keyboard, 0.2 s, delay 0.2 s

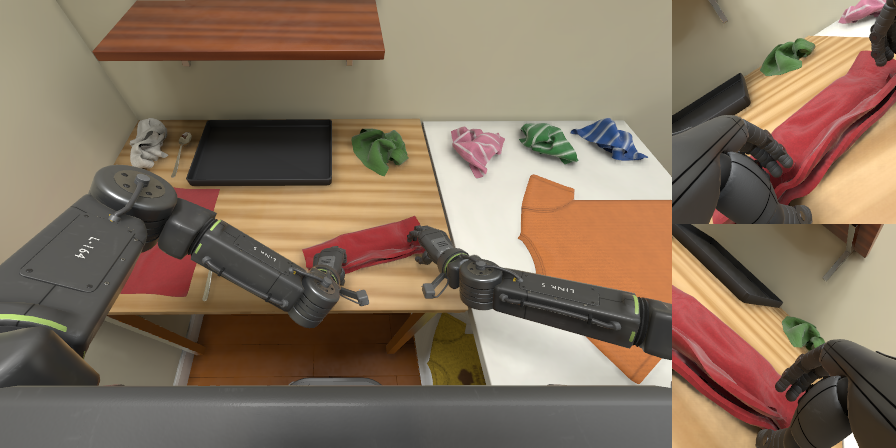R 191 618 324, -16 94 31, -25 -34 91, 36, tips 12 15 105, 18 64 105, 3 64 105, -11 64 102, -23 66 92. L 14 619 269, 23 97 13, 0 13 -99, 36, tips 12 -15 104, 18 -64 105, 3 -64 105, -11 -64 102, -24 -66 92. Base. Head 0 57. Camera 1502, 0 84 54, 100 0 0

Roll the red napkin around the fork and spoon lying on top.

R> d1 r16 z10 thumb 0 -2 0 index 0 3 0 middle 0 1 0 ring 0 2 0 little 0 2 0 L> r16 z10 thumb 0 2 0 index 0 -1 0 middle 0 -3 0 ring 0 -2 0 little 0 -2 -1
